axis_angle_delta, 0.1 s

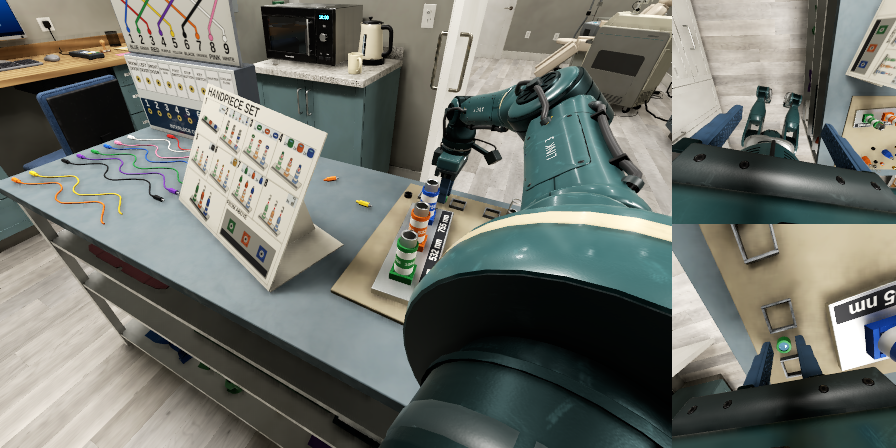R 342 -736 29, 1 0 -100, -18 98 -1, 32. L 352 7 401, 0 0 -100, 0 -100 0, 110. Base. Head -47 38. Camera 88 -63 454, 54 -58 -62, -73 -68 0

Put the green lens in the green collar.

right position: 0.0 0.0 -0.1; gripper: 1.3
left position: 0.0 0.0 0.0
base: 0.0 0.0 0.0
